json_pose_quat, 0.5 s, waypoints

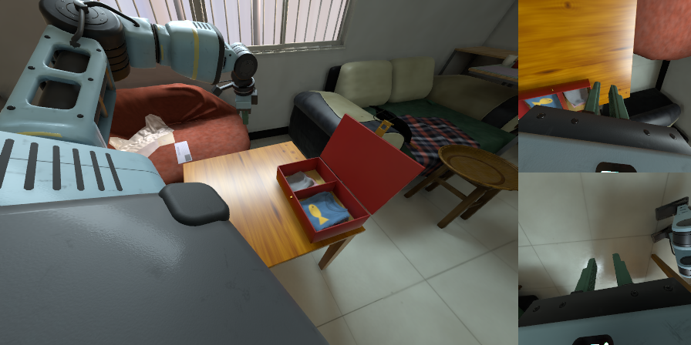R 424 -272 687, 2 7 -100, -97 26 0, 30. L 546 562 915, 17 22 -96, 62 73 28, 17. Base. Head 50 45. Camera 192 62 1234, 46 54 -71, 77 -64 0
{"right": {"position": [0.424, -0.272, 0.687], "rotation": [0.028, -0.608, 0.793, 0.020], "gripper": 0.030}, "left": {"position": [0.546, 0.562, 0.915], "rotation": [0.042, 0.339, 0.930, 0.134], "gripper": 0.017}, "base": [0.000, 0.000, 0.000], "head": [0.871, 0.784]}

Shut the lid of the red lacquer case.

{"right": {"position": [0.423, -0.272, 0.687], "rotation": [0.028, -0.608, 0.793, 0.019]}, "left": {"position": [0.545, 0.562, 0.915], "rotation": [0.041, 0.340, 0.930, 0.134]}, "base": [0.097, -0.013, 0.106]}
